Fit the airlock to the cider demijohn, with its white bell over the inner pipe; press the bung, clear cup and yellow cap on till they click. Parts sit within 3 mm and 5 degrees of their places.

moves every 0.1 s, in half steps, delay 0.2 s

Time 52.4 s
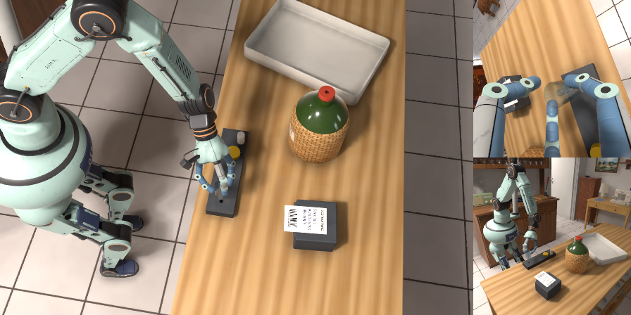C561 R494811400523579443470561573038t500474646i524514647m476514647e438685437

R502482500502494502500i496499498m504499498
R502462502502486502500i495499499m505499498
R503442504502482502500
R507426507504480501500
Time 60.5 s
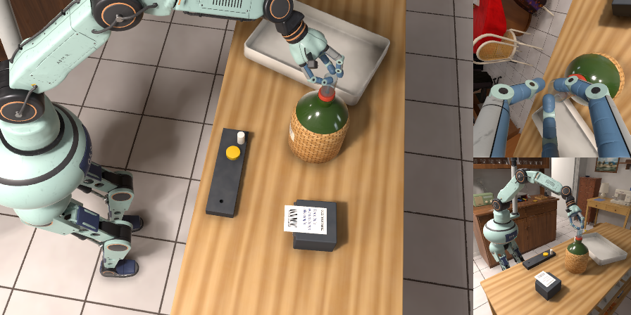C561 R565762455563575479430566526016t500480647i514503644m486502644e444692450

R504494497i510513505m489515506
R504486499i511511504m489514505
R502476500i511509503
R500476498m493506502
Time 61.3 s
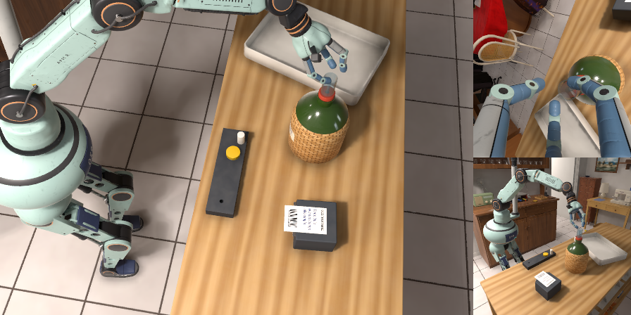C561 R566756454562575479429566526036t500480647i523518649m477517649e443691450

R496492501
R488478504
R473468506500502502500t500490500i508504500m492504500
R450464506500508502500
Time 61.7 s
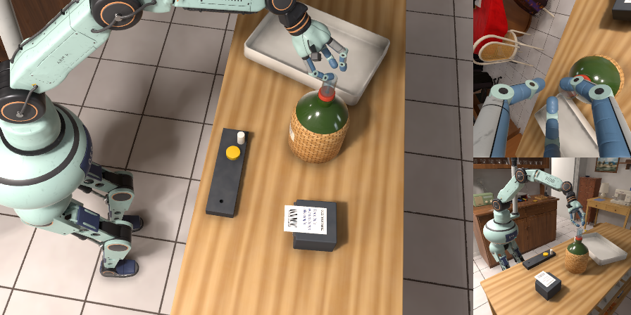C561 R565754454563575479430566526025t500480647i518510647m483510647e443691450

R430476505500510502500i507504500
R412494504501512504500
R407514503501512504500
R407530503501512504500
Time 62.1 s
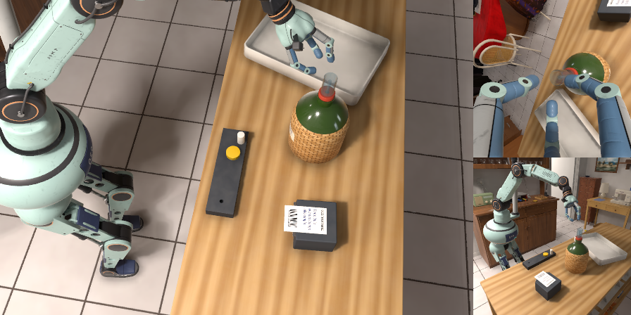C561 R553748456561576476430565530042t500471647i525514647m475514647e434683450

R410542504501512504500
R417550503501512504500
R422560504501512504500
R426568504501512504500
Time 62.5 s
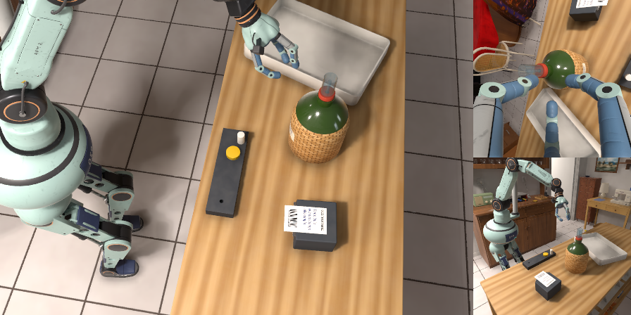C561 R532755456557577471432564537043t500470647i526515647m475514647e421673449

R432572505501512504500
R436578502501512504500
R445582501500512502500
R453588499500512502500
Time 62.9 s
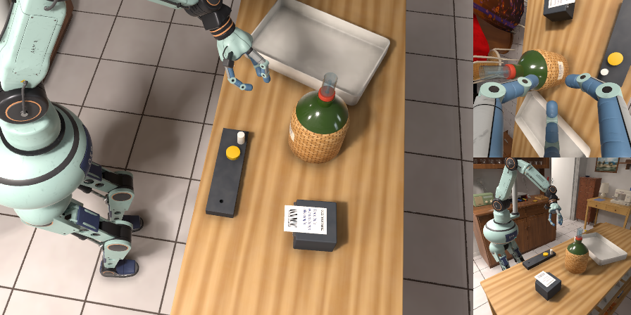C561 R516770457553578467435562543043t500470647i526515647m475514647e417671450

R464592500500512502500
R471594498500512502500
R479600497500512502500
R487598496500512502500
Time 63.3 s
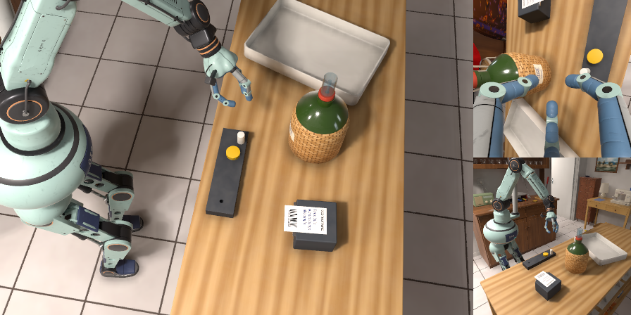C561 R506790457549579462438562549043t500470647i526515647m475514647e422675454

R493594495500512500500
R497584494500510500500
R499566496500508500500
R502548498
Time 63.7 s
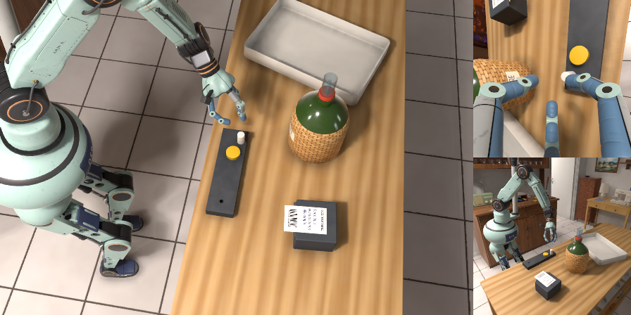C561 R503811455544579458443561554043t500470647i526515647m475514647e434686460

R502526498
R500510498
hold
hold
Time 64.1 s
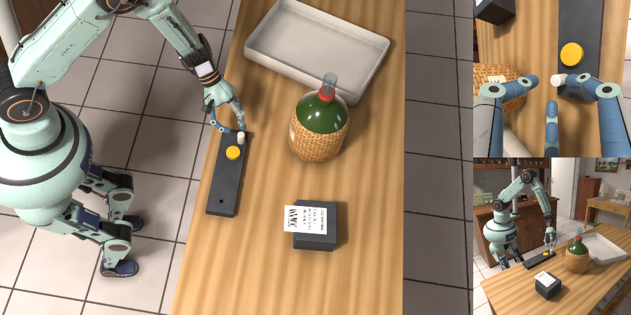C561 R503820455543579456444561556043t500470647i526515647m475514647e441693463

hold
R507510495
R515520490
R516524487
R516524487t500505500i496498500m504498500
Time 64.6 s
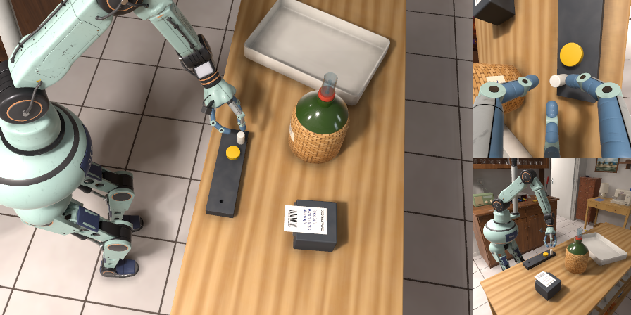C561 R504821454543579456444561556043t500470647i526515647m475514647e441694463

R513518490t500504499i495497498m506497498
R507514491t500504500i496498500m503498500
R503508495t500503499i496498498m505497498
Rt500499500i501501500m500501500
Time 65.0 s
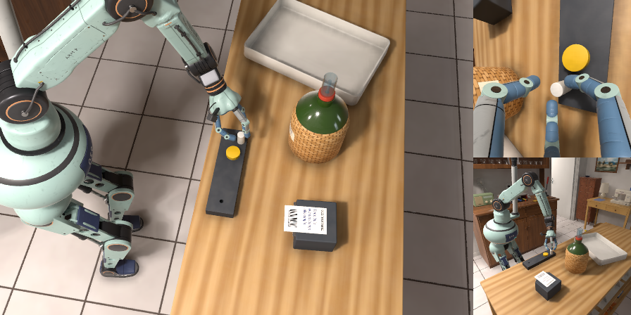C561 R507826452543579456444561556037t500474647i523513647m477513647e445698463

Rt500500501i500500501m499501500
Rt500504501i498499501m503499501
Rm503498501
Rt500506500i495497500
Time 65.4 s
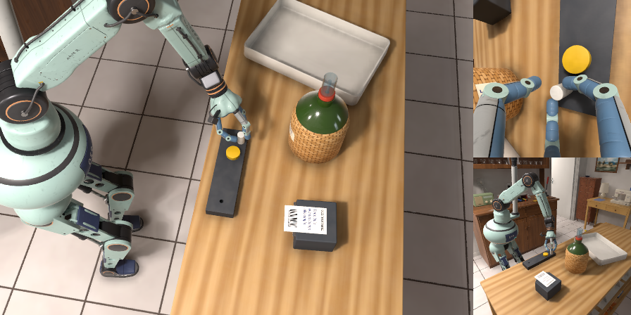C561 R508827451543579456444561556034t500475647i522513646m479512646e446699462

Rt500503499i497498499m503498499
Rt500505498i494496497m506496497
Rt500504498i494497497
Rt500504499i494497498m506497498
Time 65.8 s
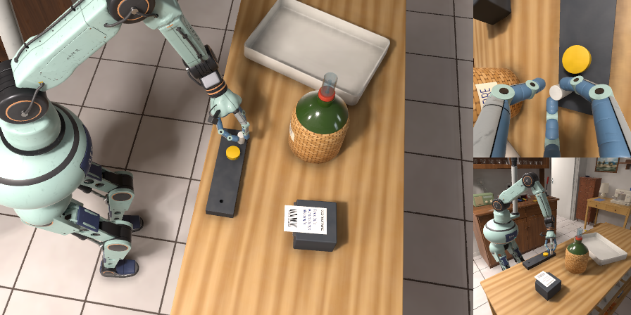C561 R508827451543579456444561556024t500481647i518510647m482510647e446699462

hold
hold
Rt500496502i499502501m501502501
hold
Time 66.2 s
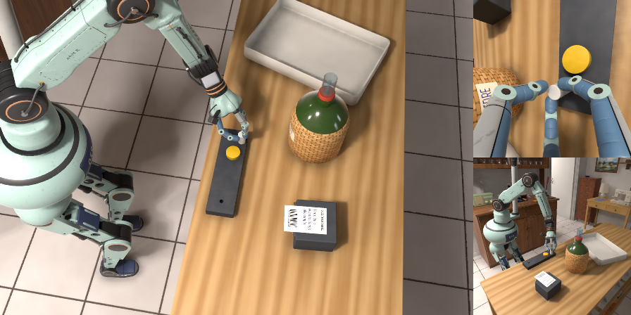C561 R508827451543579456444561556018t500485645i517508646m483508646e446699462

Rt500497501
R500496500i498501500
R500486500i497501500m502500499
R500470500i497500499m503500499
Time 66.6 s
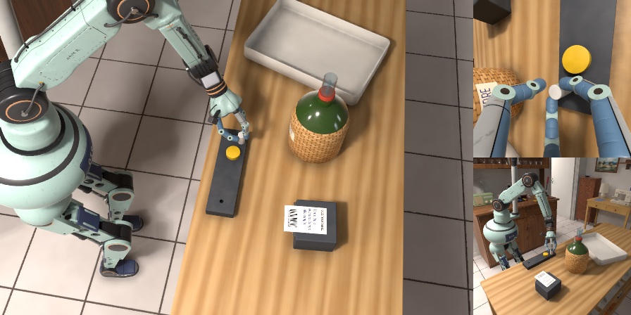C561 R508827451543579456444561556023t500482647i518510647m483510647e446699462

R500454500
R500452500i497499499m503500499
R500470498i497499499
hold
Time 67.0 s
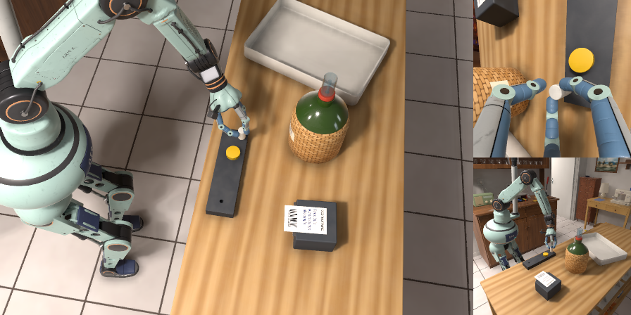C561 R508819451543579457444561556023t500482646i517510647m483510647e443695461

R500500500i496499498m504499498
hold
R500494500i496498498
R500480500500498500500
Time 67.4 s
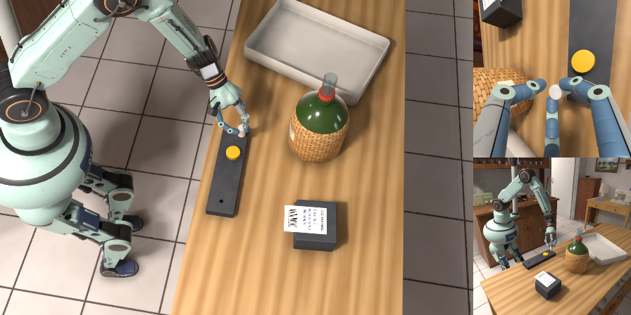C561 R508817451543579457444561556022t500482647i517510647m483510647e441692460

R502460500500494500500i495499498
R502440500500492500500m504499499
R506422501500494500500
R511412502500494502500
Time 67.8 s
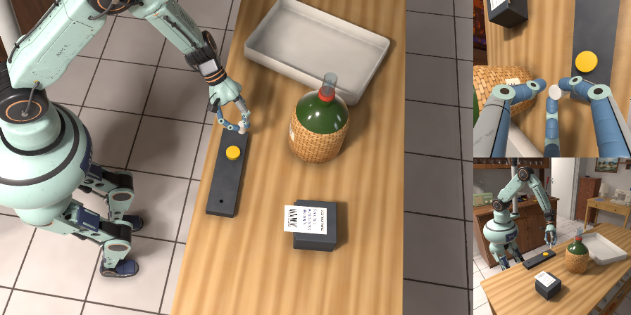C561 R508810451545579458443561554022t500482647i517509647m483509647e438689459

R516406501500494502500
R523406502500494500500i495499499m505499498
R529408503500494500500
R537410506500494500500
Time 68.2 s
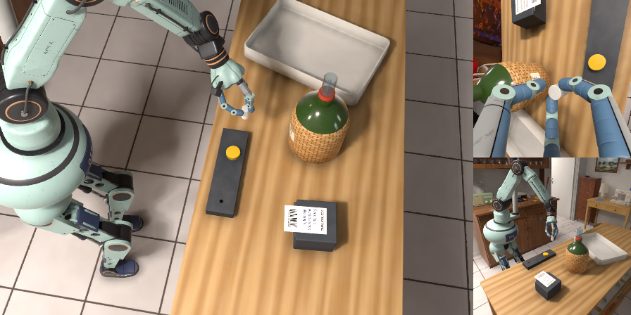C561 R511791452546579460440561551022t500482647i517509646m483509647e428679454

R544414507500494500500m506499498
R552418508500494500500i494499498
R558422507498494500500
R564428508498492500500
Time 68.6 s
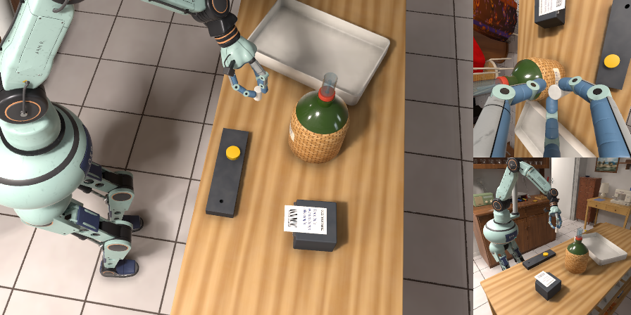C561 R520771453548579463437561549022t500482647i517509647m483509647e422674451

R569432511500492500500
R575438512500494498500
R579448512500494498500
R585460513500492498500
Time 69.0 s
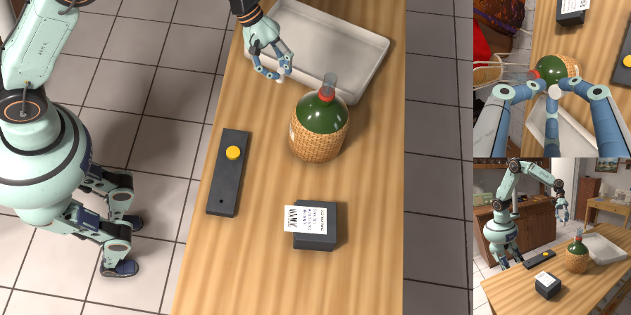C561 R535755455550580465434561545021t500482647i517509647m483509647e425676451

R587474512500492498500
R583488513500494498500i493500497m506499498
R571500511500494498500
R548510507
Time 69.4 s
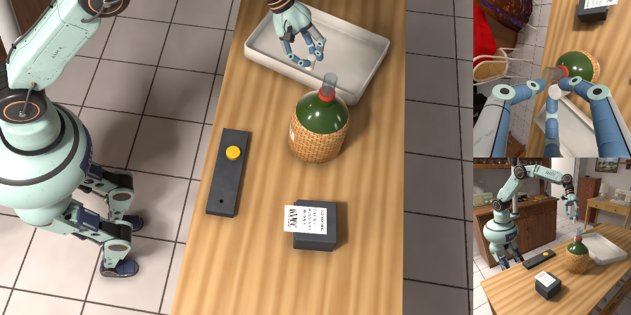C561 R553747458551579468432561542021t500482647i517509647m483509647e436685454

R527512504m507499498
R511508502
hold
R500500500
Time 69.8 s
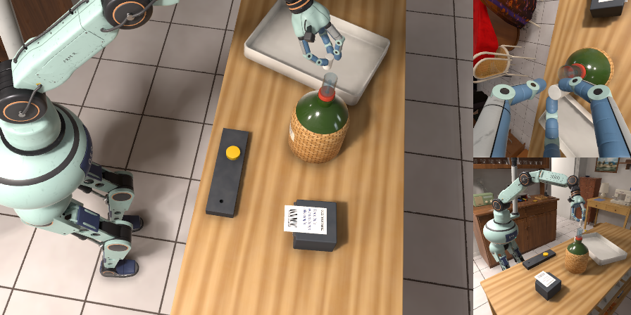C561 R563749460552579469432561540021t500482647i516509646m483509647e446697456

hold
R502500498
R504502489i493499498m508500498
R507506483
R509508480500500498500
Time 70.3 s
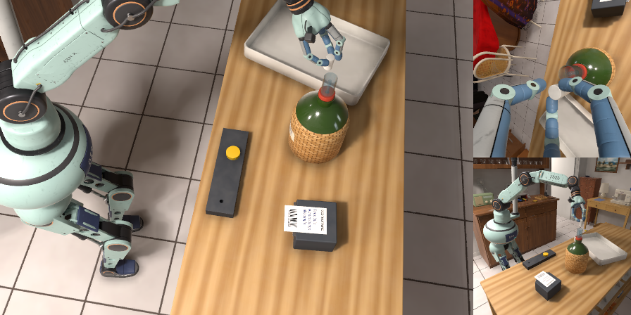C561 R563750459553579469432561540021t500482647i516510646m483509647e446697456

R509510480
R506514485m507499497
R505518491i493498497
R503524495m507498497
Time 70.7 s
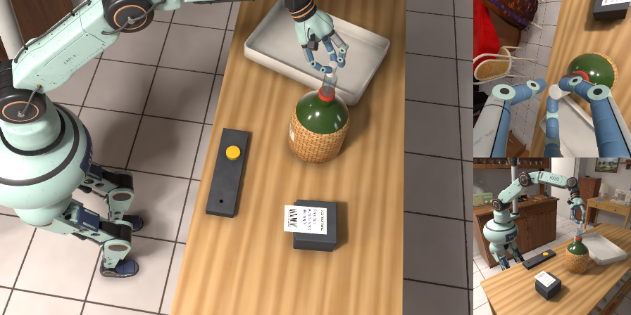C561 R565752455553579469432562540022t500482647i517510647m484510647e447697454

R500528500m507498497
R500526500i492499497
R500518500
R500514500
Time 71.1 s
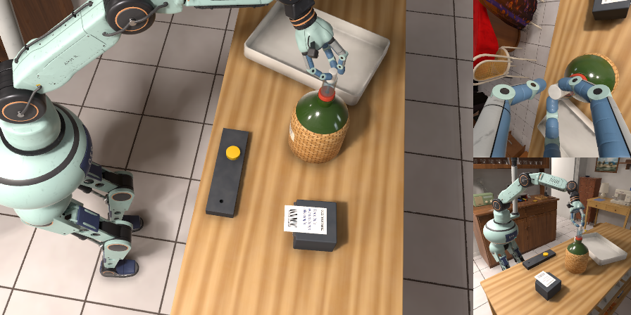C561 R565757454553578469433562540021t500482647i517509647m484509647e448698454

R500510500
Rm507499497
hold
hold
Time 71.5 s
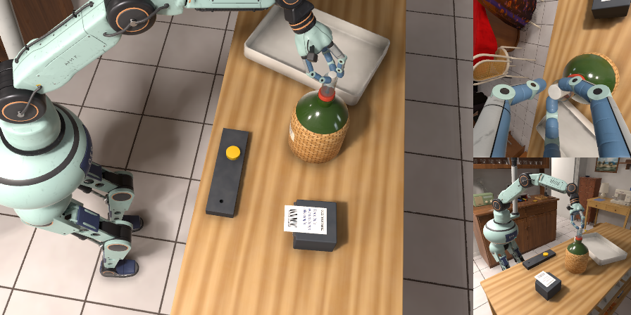C561 R565760454553579469432562540021t500482647i517509647m484509647e448699454

R498500502
R496500503t500494500i497502497m502502497
Rt500492500i499504497m499504497
Ri501505498m498504498
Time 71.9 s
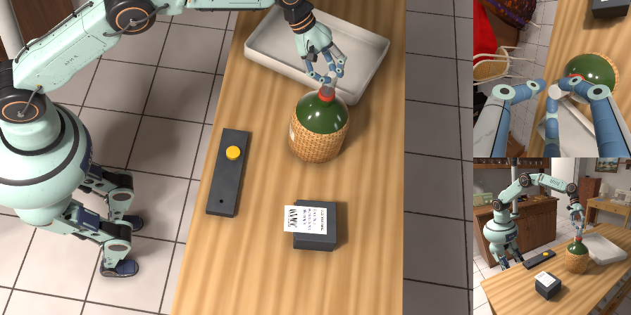C561 R565760455553578469433562540022t500481647i517509646m484509646e448698454

R500500500i502504499m498504499
Ri502502500m498502500
Ri503501501m497501501
Ri503501501m497500502
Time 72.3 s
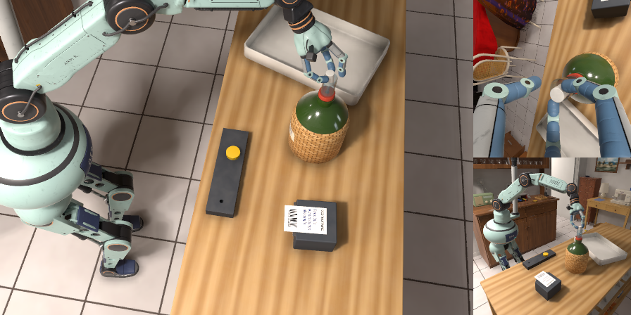C561 R565760455553578469433562540032t500474647i518513644m481514644e448698454

Ri504501501m497500502
Ri504501502m497500502
R500498500i504501502m499499501
R494486503i504501502
R485470506t500493500i510504502m495503500
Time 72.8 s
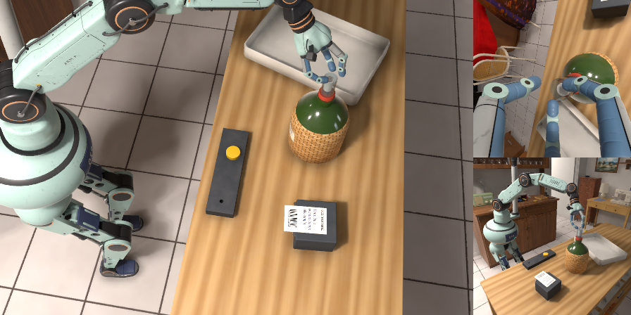C561 R565759455553579469432562540035t500474647i520513645m477514646e448698454

R464464502500504500500t500485500i514507500m487507500
R441468495500508502500
R417484489500508502500i507504500
R402504485500508502500
